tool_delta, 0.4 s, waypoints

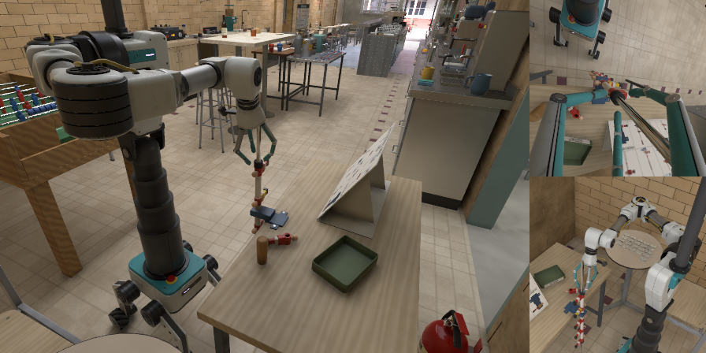R -18 425 854, 10 94 34, 70 -31 65, 48, tips 0 -30 199, 27 15 199, -26 15 199. Base. Camera 661, 1 50 86, 100 -2 0

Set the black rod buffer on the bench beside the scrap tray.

R495503528499500500500t500501500i500500500m500500500 B500500500
